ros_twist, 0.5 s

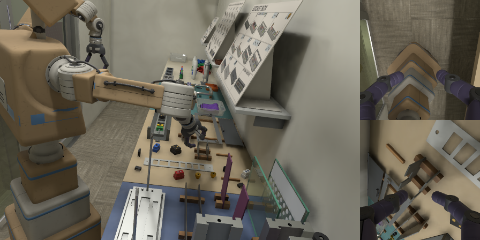R 519 -373 107, 62 6 -78, -77 24 -59, 33, tips 0 -25 146, 0 24 146. L 346 235 283, 0 0 -100, 71 -70 0, 45, tips 0 31 146, 0 -31 146. Base. Camera -256 -967 627, 67 62 -40, 71 -69 12

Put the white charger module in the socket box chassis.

right_twist: {linear: {x: 0.038, y: -0.137, z: -0.028}, angular: {x: 0.57, y: -0.05, z: -1.01}}
right_gripper: {position: 0.033}
right_thumb: {thumb_x: 0.000, thumb_y: 0.000, thumb_z: 0.000}
right_index: {index_x: 0.000, index_y: 0.000, index_z: 0.000}
left_twist: {linear: {x: 0.000, y: 0.000, z: 0.000}, angular: {x: 0.00, y: 0.00, z: 0.00}}
left_gripper: {position: 0.045}
left_thumb: {thumb_x: 0.000, thumb_y: 0.000, thumb_z: 0.000}
left_index: {index_x: 0.000, index_y: 0.000, index_z: 0.000}
cmd_vel: {linear: {x: 0.000, y: 0.000}, angular: {z: 0.000}}
